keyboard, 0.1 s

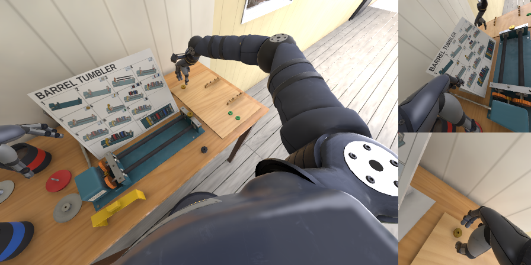R -89 476 634, -1 100 -10, -62 7 78, 41, tips 15 19 124, 24 74 125, 7 75 126, -10 40 66, -22 39 60. L -434 346 146, 0 100 0, -8 0 -100, 96, tips 15 12 123, 21 -106 124, 4 -106 125, -13 -107 122, -28 -104 102. Base. Camera 1387, 0 85 52, 100 0 0

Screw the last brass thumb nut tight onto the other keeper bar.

R> a1 f3 w2 i1 q1
